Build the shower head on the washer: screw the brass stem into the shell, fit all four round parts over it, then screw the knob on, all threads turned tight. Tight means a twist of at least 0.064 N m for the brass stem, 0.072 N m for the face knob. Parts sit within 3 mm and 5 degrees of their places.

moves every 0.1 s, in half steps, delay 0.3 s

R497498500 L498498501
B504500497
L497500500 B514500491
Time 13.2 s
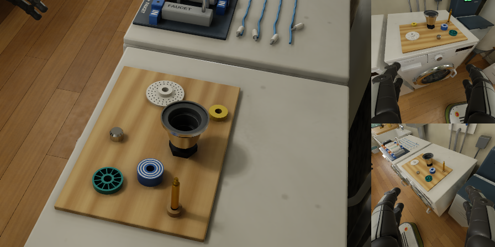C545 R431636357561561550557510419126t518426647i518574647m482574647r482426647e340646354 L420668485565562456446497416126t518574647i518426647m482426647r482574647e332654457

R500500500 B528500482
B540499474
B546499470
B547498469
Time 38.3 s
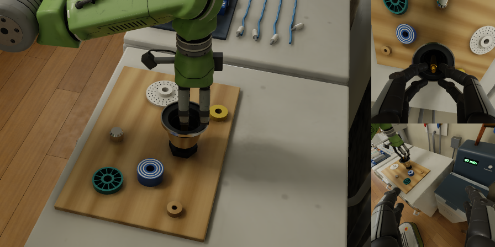C545 R447636326567561541545510411126t518426647i518574647m482574647r482426647e355646335 L516674432507600500492500600021t518519647i518482647m482482647r482518647e437629439

L484498508500380500500
L482498507500378500500e502484499
Re502502499 L481496503500378500500e500482500
L479498499500378500500
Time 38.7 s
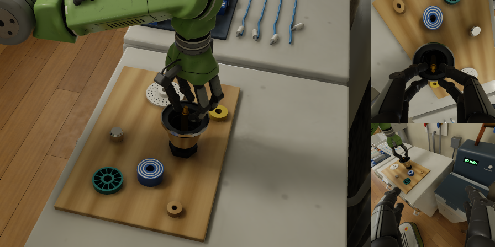C545 R447636326567561541545510411126t518426647i518574647m482574647r482426647e355646335 L514673435504600505418500557021t518519647i518482647m482482647r482518647e436625439

L479498494500378500500
L480498491500378500500
L485496489500380500500e503478497
Re502502499 L487498487500378500500e503486500
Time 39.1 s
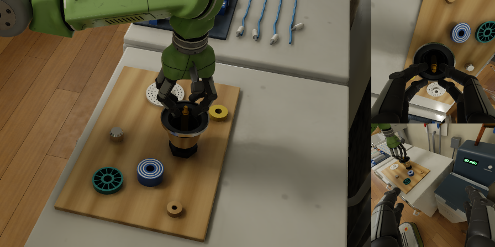C545 R447636326567561541545510411126t518426647i518574647m482574647r482426647e356646335 L511673436498600506404500474021t518519647i518482647m482482647r482518647e435621440

L490498485500378500500e503496500
Re503502497 L493498482500378500500e502492499
L496498483500382500500t500498500i500502500m500502500r500498500e503496497
L500496487500420500500t500494500i500505500m500505500r500495500e504500499
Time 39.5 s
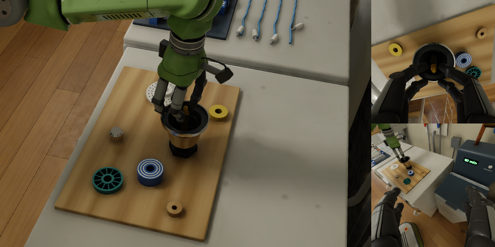C545 R447636326567561541545510411126t518426647i518574647m482574647r482426647e356647335 L508673433494600503458500409021t518519647i518482647m482482647r482518647e435616440

Re498494501 Li500505500m500505500e506506498
Lt500496500i500505500m500505500r500495500
L496498501t500494497i500509496m500509496r500491496
Lt500486493i500521490m500519491r500481491
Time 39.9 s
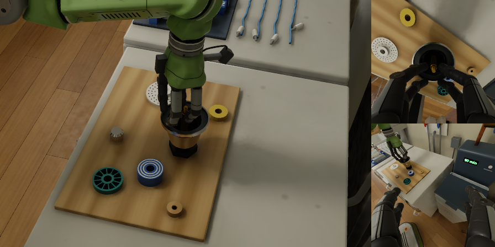C545 R447636326567561541545510411126t518426647i518574647m482574647r482426647e356647335 L508674430493600498536500407015t518515647i518484647m482484647r482516647e435616439

Lt500483491i500524487m500522488r500478488
Li500523489m500516492r500484492
Lt500483492i500524488m500516492r500484492
Lm500517491r500483491
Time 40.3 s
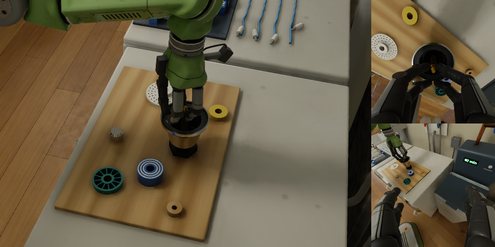C545 R447636326567562541545510411126t518426647i518574647m482574647r482426647e355646335 L508674430493600498536500407009t518512646i518488646m482494643r482506643e435617439

L496496501499502498500t500483492
L495496507499538498500
L495496512500586500500m500516492r500484492
L497496515502614499500
L501496517502622499500i500522489m500515492r500485492
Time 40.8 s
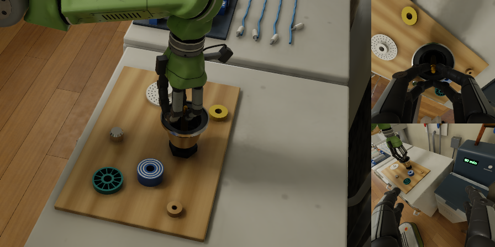C545 R447636326567561541545510411126t518426647i518574647m482574647r482426647e355646335 L508674430494600498526499403008t518512646i518488646m482495643r482505643e435617440

Re500500497 L504496515500622500500t500484493r500485493e509526498
L506496513500622500500t500485493i500522490m500514493r500486493
L510496512500622500500i500521490
L512496508500622500500
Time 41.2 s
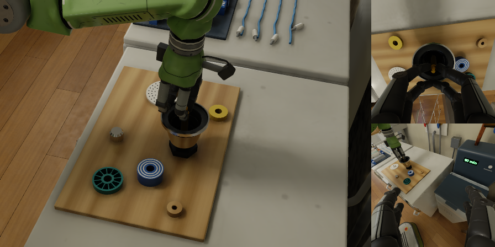C545 R447636326567561541545510411126t518426647i518574647m482574647r482426647e355646335 L508674433494600503454500411008t518512646i518488646m482495643r482505643e435620439

L514498504500622500500t500486494i500520491m500513494r500488494
L514498501499622498500i500519491m500512494
L513498497499622498500
L512496493502622499500t500487495i500518492m500511495r500489495
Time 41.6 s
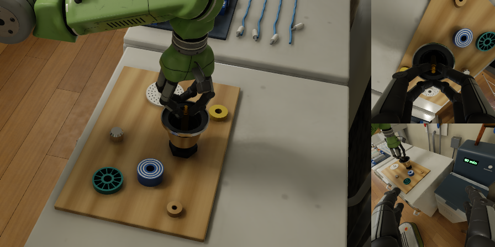C545 R447636326567562541545510411126t518426647i518574647m482574647r482426647e355646335 L512674436499600507401500489008t519512646i518488646m482495643r482505643e437626439

L511496488502624499500r500490495
L510498487500622500500i500517492m500510495
L506498485500622500500t500489495i500515493m500508496r500492496
L502498483499622498500t500491496i500513494m500506497r500494497
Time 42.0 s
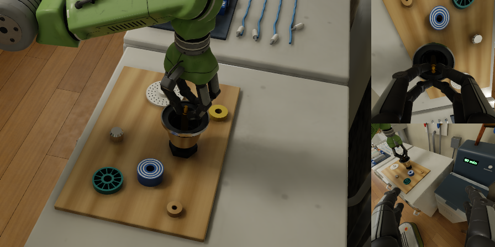C545 R447636326567561541545510411126t518426647i518574647m482574647r482426647e355646335 L515674434505600505428500570008t519512646i518488646m482494644r482506643e437630439

L497498481499622498500i500512495m500505498r500495498
L493498482500622500500t499492496
L492498484500622500500m500505498r500495498
L487498485500624500500
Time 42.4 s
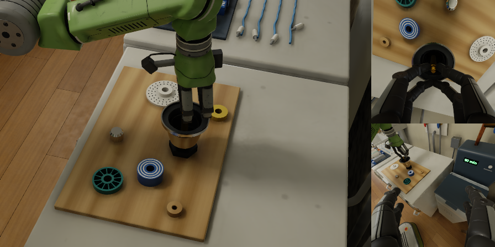C545 R447636326567561541545510411126t518426647i518574647m482574647r482426647e355646335 L516674431507600500497500600009t519512646i518488646m482494644r482506644e437631439

L484498487500622500500t500490496i501514494m500508497r500493497
L481498490502622499500t500488495i501517492m500510495r500490495
L481498495500622500500t500487495m500511495
L479496499500622500500t500488495m500510495
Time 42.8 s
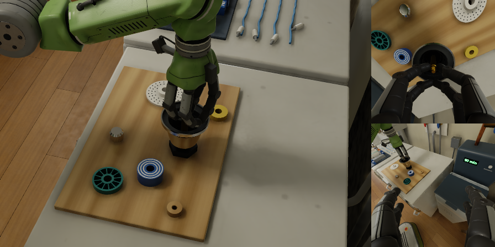C545 R447636326567561541545510411126t518426647i518574647m482574647r482426647e355646335 L514674428504600494582500557009t518512646i518488646m482494644r482506644e438632439

L478496502500622500500i501517493
L481498505500622500500t500489495i501516493m500508496r500491496
L482498510500622500500i501515494r500492496
L483498511500618500500t500491496i501512495m500506497r500494497
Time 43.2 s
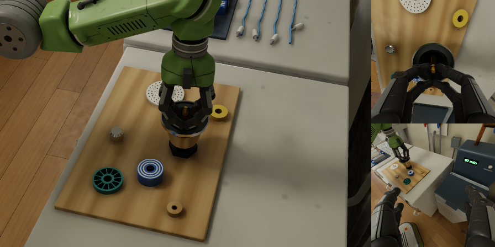C545 R447636326567562541545510411126t518426647i518574647m482574647r482426647e355646335 L511674427498600493596500473008t519512646i518488646m482495644r482506644e438633439

L489496509500584500500t500496499i500505498m500503499r500497499
L494498505500540500500t500501500i500499500m500499500r500501500
Lt500501500
Lt500502500i500499500m500498500r500502500
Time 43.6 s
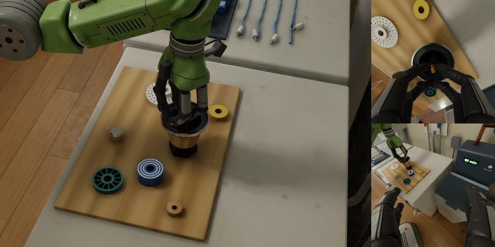C545 R447636326567561541545510411126t518426647i518574647m482574647r482426647e355646335 L508674429494600496553500415009t519512646i518488646m482494644r482506644e438634439

Lt500502500i500498500m500498500r500502500
Lt500504500i500496500m500496500r500504500
Li500497500
L496496498m500494501r500506501
L496496498500498500500i500499500m500494502r500506502
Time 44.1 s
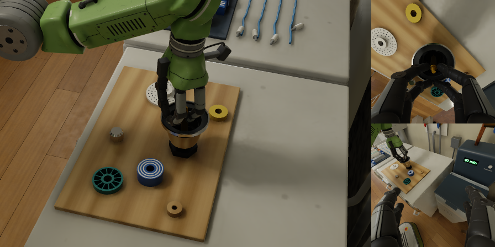C545 R447636326567561541545510411126t518426647i518574647m482574647r482426647e355646335 L508674430494600497545500411016t519516647i518485646m482491644r482509644e438634439

L499496496500466500500i500499500m500494502r500506502
L502496490500418500500
L507496489500388500500m500497501
L509498490500378500500r500502501
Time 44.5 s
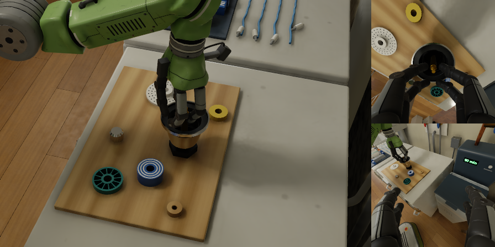C545 R447636326567561541545510411126t518426647i518574647m482574647r482426647e355646335 L508674429494600497547500412020t519518647i518483646m482486645r482515645e438634439

L513498494500378500500
L513498497502378499500
L514498501502378499500
L514498504500378500500
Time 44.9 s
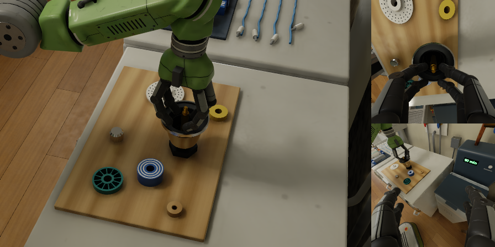C545 R447636326567561541545510411126t518426647i518574647m482574647r482426647e355646335 L511674427498600493596500472020t519518647i518482646m482482646r482518646e438632439

L512496508500378500500e501494502
L509498511500378500500e502498499
L506498513500378500500
L503496516500378500500
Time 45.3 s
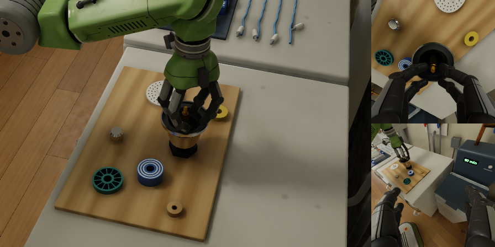C545 R447636326567561541545510411126t518426647i518574647m482574647r482426647e355646335 L515674428504600495576500565020t519518647i518482646m482482647r482519647e438630439

L500498518502378499500
L497498518502378499500
L493498516500378500500
L489496515500378500500e500488500
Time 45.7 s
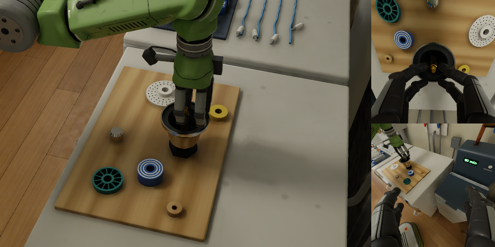C545 R447636326567561541545510411126t518426647i518574647m482574647r482426647e355646335 L516674431506600499509500600020t519518647i518482646m482482647r482519647e437629439

L485496513500378500500
L482498510500378500500
L482498507500378500500
L480498504500378500500
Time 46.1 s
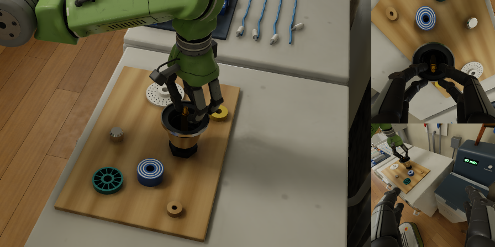C545 R447636326567561541545510411126t518426647i518574647m482574647r482426647e355646335 L515674435504600505422500563020t519518647i518482646m482482647r482519647e437626439

L479498499500378500500
L481498495500378500500e499478498
Re500500500 L482498491500378500500e502478499
Re502502499 L484498490500378500500e502474499
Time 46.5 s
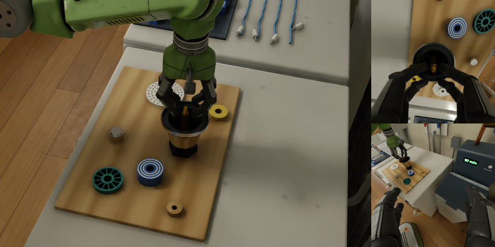C545 R447636326567561541545510411126t518426647i518574647m482574647r482426647e355646335 L511674436498600506402500480020t519518647i518482646m482482647r482519647e435621440

L486498486501378502500e503486497
L488496486501380502500e505496496
Re503502497 L492498484500380500500e502494499
L496496483500380500500t500499500m500501500r500498500e502494499
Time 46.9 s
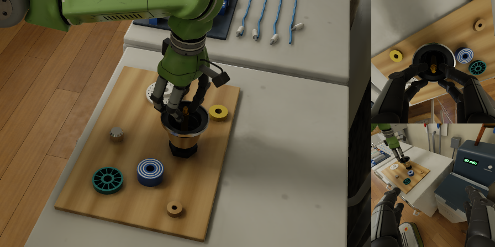C545 R447636326567561541545510411126t518426647i518574647m482574647r482426647e356647335 L508674433494600503454500411020t519518647i518482646m482482647r482519647e435617440

L497498487500414500500t500495500i500504500m500505500r500495500e503500497
L498496494500462500500r500495500
Lt500495500i500504500m500505500r500495500
Lt500499499i500501499m500502499r500498499
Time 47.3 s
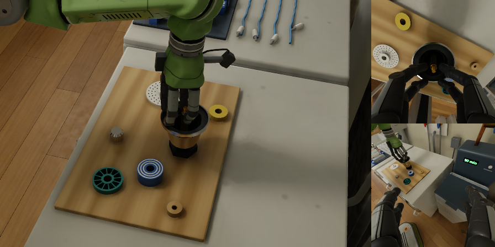C545 R447636326567561541545510411126t518426647i518574647m482574647r482426647e356647335 L508674430493600498525500403020t519518647i518482646m482482647r482518647e435616440

Lt500492496i500511495m500511495r500488495
L498498501502502499500t500485493i500521490m500520490r500479489
Lt500479489i500529484m500527484r500472484
Lt500476487i500532481m500526483r500474483
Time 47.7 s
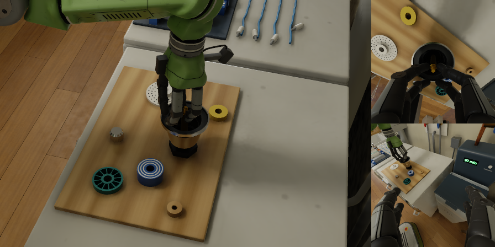C545 R447636326567561541545510411126t518426647i518574647m482574647r482426647e356647335 L508674430493600497533500406012t519514646i518486646m482488646r482513646e435616440

Lt500478488i500530483m500524485r500476485
L496496501500502500500t500477488
L494496505500534500500t500478488m500524486
Re500494500 L495496512500580500500t500478489r500477486
L498498517499612498500t500479489i500529484m500523487
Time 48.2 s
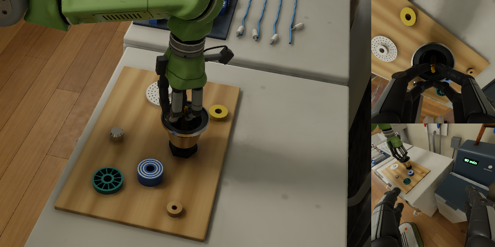C545 R447636326567561541545510411126t518426647i518574647m482574647r482426647e356647335 L508674430493600498532500405008t519512645i518488645m482495642r482505643e435616439

Re500496500 L501498517499620498500e507528499
Re502496499 L504496515500622500500t500480490i500528485m500522488r500478488e509530498
L507498512500622500500m500521488r500479488
L512498511500622500500t499481490i500527486
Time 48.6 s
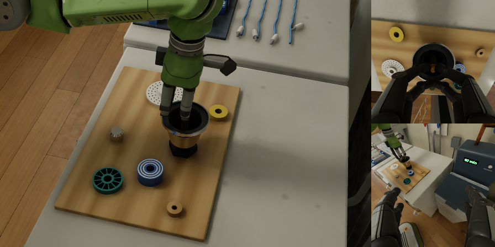C545 R447636326567562541545510411126t518426647i518574647m482574647r482426647e356646335 L508674433493600501474500403007t519511645i518488645m482495643r482505643e435619440

L512496508500620500500t499481491i500526487m500520489r500480489
L514496504500620497500t500482491m500519489
L514498501499622498500
L513498497500622500500t500482492i500524488m500518490r500482490
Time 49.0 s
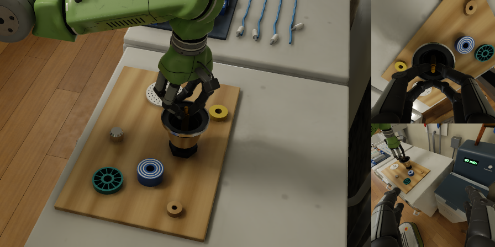C545 R447636326567562541545510411126t518426647i518574647m482574647r482426647e355646335 L511674436497600506405499468008t518512645i518488645m482495643r482505643e437625439

L512498493500622500500t500483492
L511498488500622500500i500523489m500517491r500483491
L508498485500620500500t500484492i500522489m500516491r500484491
L504498483499622498500t499485493i500521490m500515492r500484492
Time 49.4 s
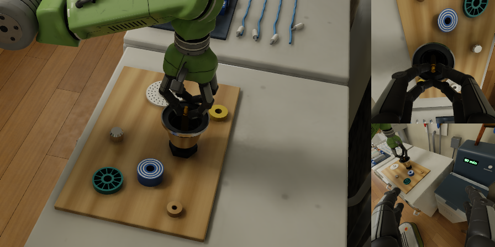C545 R447636326567561541545510411126t518426647i518574647m482574647r482426647e355646335 L514674435503600506415500553008t519512646i518488645m482495643r482505643e437629439

L502498483499622498500r500485492
L499498483500622500500
L493498482500620500500i500520491m500514493
L490498482499622498500
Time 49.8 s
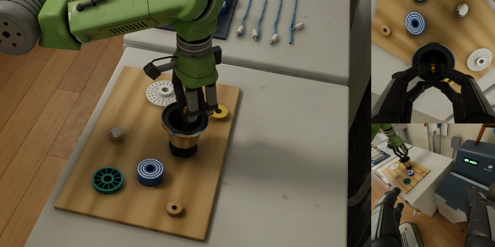C545 R447636326567561541545510411126t518426647i518574647m482574647r482426647e355646335 L516674432507600501475500597008t519512646i518488645m482495643r482505643e438631439

L487498485499622498500t500486493r500486493
L484498487500622500500
L482498491500620500500m500513493
L479498494500622500500t500486494i500519491
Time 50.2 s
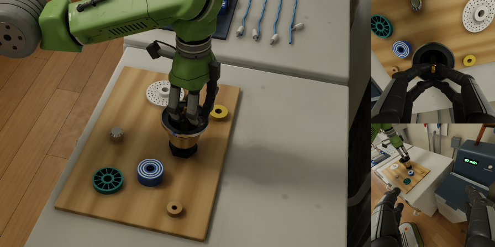C545 R447636326567561541545510411126t518426647i518574647m482574647r482426647e355646335 L515674428505600495567500574008t518512646i518488645m482495643r482505643e438633439

L479498499500622500500i500520491
L478498502500620500500
L481498505500620500500
L482498510500620500500i500519492r500487494
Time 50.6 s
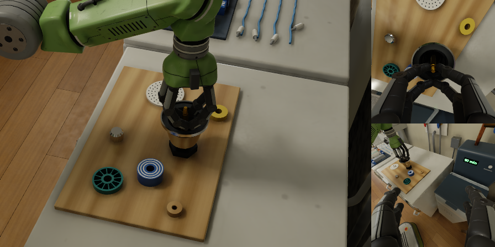C545 R447636326567561541545510411126t518426647i518574647m482574647r482426647e355646335 L512674427500600493600500496008t518512646i518488645m482495643r482505643e438633439

L485498513500620500500t500488494i500517492m500511494r500488494
L488498510500588500500t500494498i500508497m500505498r500495498
L492498506500544500500t500501500i500501500m500499500r500500499
Lt500501500i500499500r500501500
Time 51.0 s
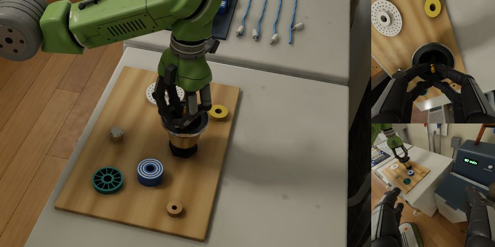C545 R447636326567561541545510411126t518426647i518574647m482574647r482426647e355646335 L509674429494600496562500421008t518512646i518488645m482495643r482506644e438634439

Lt500501500i500498500m500499500r500501500
L497498500t500501500i500498500m500498500r500502500
Lt500503500i500496500m500497500r500503500
Lt500503500i500497500r500503500
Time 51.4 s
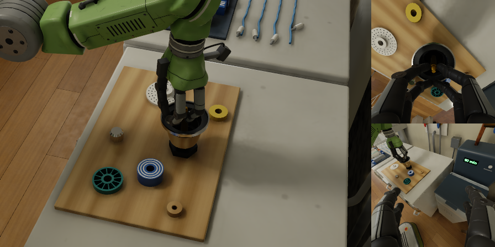C545 R447636326567561541545510411126t518426647i518574647m482574647r482426647e355646335 L508674429494600497545500411013t518514646i518486646m482493644r482507644e438634439

Li500499500m500496501r500505501
Li500499501m500494502r500506502
L497496497500478500500t500501500m500493502r500506502
L501496492500438500500i500499501r500505502
L504496489500408500500i500499500m500496501r500504501
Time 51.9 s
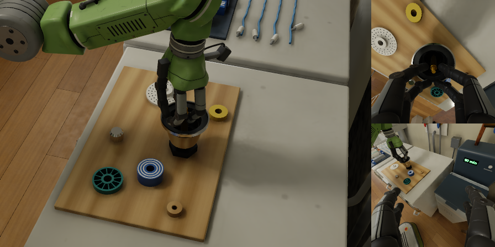C545 R447636326567561541545510411126t518426647i518574647m482574647r482426647e355646335 L508674429494600497546500411018t518517647i518483646m482490644r482511644e438634439

L508498491500398500500
L509498492500396500500
L510498497500396500500
L512496498500396500500
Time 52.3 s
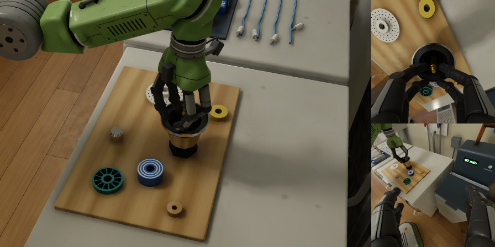C545 R447636326567561541545510411126t518426647i518574647m482574647r482426647e355646335 L509674428495600494581500441020t518518647i518482647m482483646r482517646e438633439

L511496501500398500500
L510498502502396499500
L509498505502396499500e497500500
L507496505499420498500t500495500i500505500m500504500r500495500e500500500
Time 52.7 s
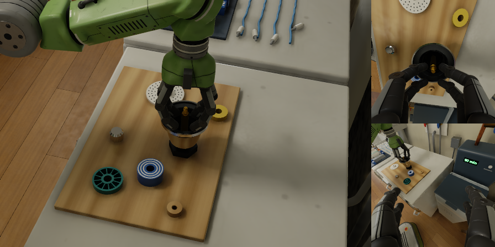C545 R447636326567561541545510411126t518426647i518574647m482574647r482426647e355646335 L512674427500600493600501503021t518518647i518482647m482482646r482518646e438632439

Le501500502
Lt500495500i500505500m500504500
Lt500495500i500505500m500504500r500495500
Lt500500499i500501500m500504500r500495500
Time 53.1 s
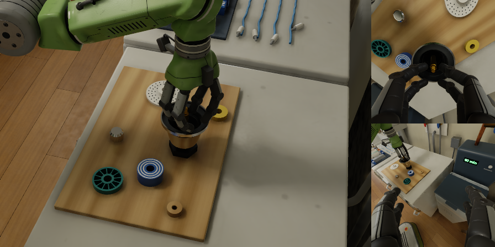C545 R447636326567561541545510411126t518426647i518574647m482574647r482426647e355646335 L515674428505600494575500566019t518517647i518482647m482483646r482518646e437631439

Lt500501500m500504500r500495500
Lm500504500r500495500
Lm500504500r500495500
Lm500504500r500495500
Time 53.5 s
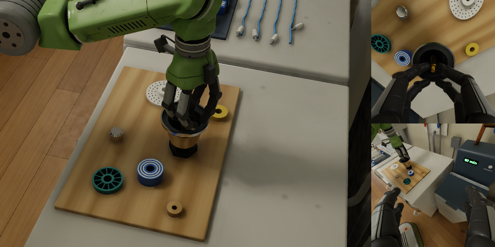C545 R447636326567561541545510411126t518426647i518574647m482574647r482426647e355646335 L515674428505600494573500569011t518513647i518486647m482488646r482512647e437631439

Lm500505500
Lt500493497i500509496m500508496r500492496
Lt500481491i500526487m500524486r500476485
L493498498500526500500t500472484i500539475m500536473r500463472
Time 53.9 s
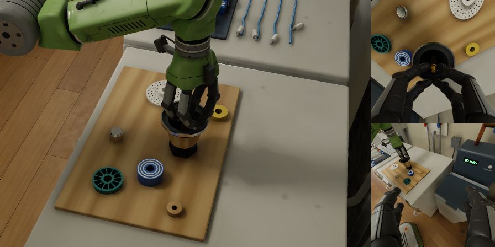C545 R447636326567561541545510411126t518426647i518574647m482574647r482426647e355646335 L515674428505600494573500569013t518515647i518486647m482492647r482506647e437631439

L488498495502572499500t500470482i500542471m500539470r500460468
L485498494502592499500
L486496496500578500500r500461469
L487496497500562500500
L489496499500554500500
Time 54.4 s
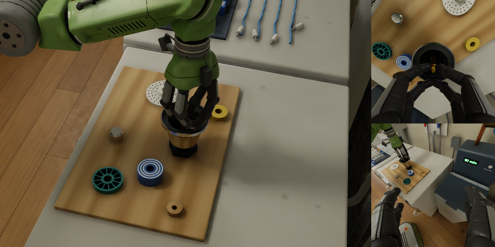C545 R447636326567562541545510411126t518426647i518574647m482574647r482426647e355646335 L514674427504600493586500550007t518512646i518489646m482495645r482504645e437632439

L490496501500552500500
L490496501500552500500
L488496502500554500500
L490496503500554500500
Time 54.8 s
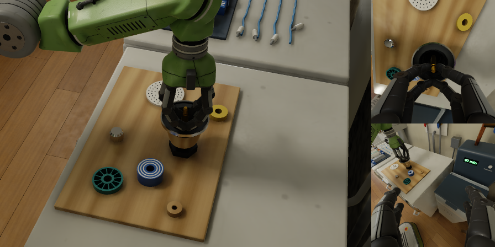C545 R447636326567562541545510411126t518426647i518574647m482574647r482426647e355646335 L512674427500600493600500498007t519512646i518489646m482495645r482504645e438632439

L490496503500552500500
L490496503502552499500
L491496505502542499500t499484493i500523489m500522488r500478487
L494496502500522500500t499500500i500501500m500501500r500499500
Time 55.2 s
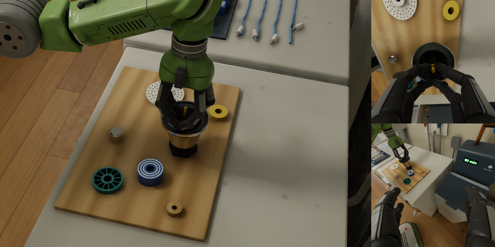C545 R447636326567561541545510411126t518426647i518574647m482574647r482426647e355646335 L510674427497600493592500461007t519512646i518489646m482495645r482504645e438632439

Lt499501500i500499500m500499500r500501500
Lt500501500i500499500m500499500r500501500
Lt500501499i500499499m500499499r500501499
Lt500502499i500498499m500498499r500502499
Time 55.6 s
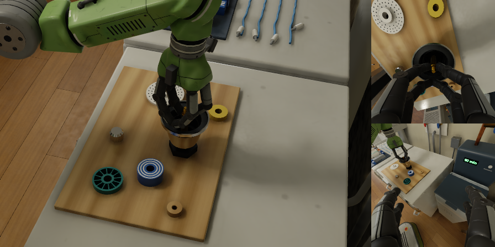C545 R447636326567561541545510411126t518426647i518574647m482574647r482426647e355646335 L509674428496600494580500440010t519513646i518487646m482493646r482505646e438633439

Lt500506500i500494500m500491500r500509500
Lt499506501m500491501r500511501
Lt499503501i500497501m500492501
Lt499500501
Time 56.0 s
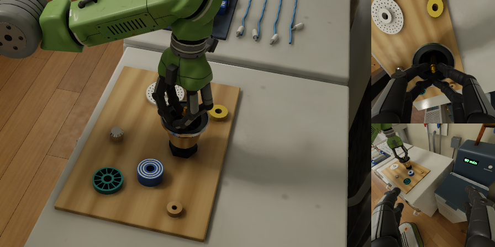C545 R447636326567561541545510411126t518426647i518574647m482574647r482426647e355646335 L509674428495600494580500440014t519515645i518485646m482491645r482507645e438633439

hold
Lt500499500r500501500
Lr500501500
hold
